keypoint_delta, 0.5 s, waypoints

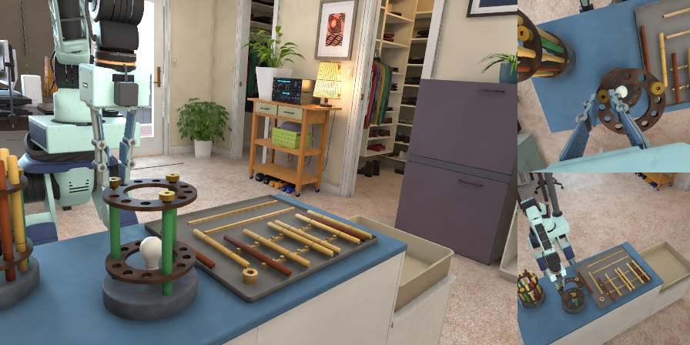R -244 186 639, -6 100 7, 72 0 70, 24. Base. Camera 1131, 2 25 97, 100 -7 0

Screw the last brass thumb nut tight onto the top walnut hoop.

R503503502515500516482500483 B500500500
